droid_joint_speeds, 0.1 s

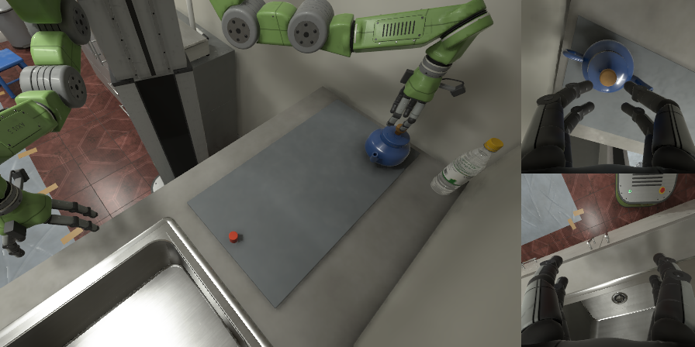R joints 18 -30 83 61 119 149 11, 431 -307 86, 0 0 -100, 0 100 0, 126, tips 18 -74 147, 18 74 147, -18 74 147, -18 -74 147. L joints 46 34 54 22 126 140 -150, 477 601 171, 0 0 -100, 64 -77 0, 44, tips 19 30 147, 18 -30 146, -18 -29 146, -18 30 146. Torso joints 793. Base. Camera 790 4 652, -49 27 -83, 40 91 5

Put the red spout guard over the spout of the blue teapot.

[0.01, 0.01, -0.01, -0.01, 0.01, -0.01, -0.01, 0.00, 0.000, 0.000, 0.000, 0.000, 0.000, 0.000, 0.000, 0.000, 0.000, 0.000, 0.000, 0.000, -0.23, -0.35, 0.52, -0.09, -0.28, 0.36, -0.04, 0.61, 0.000, 0.040, 0.000, 0.000, -0.037, -0.001, 0.000, -0.039, 0.001, 0.000, 0.036, 0.000, 0.000, 0.000, 0.000, 0.00]
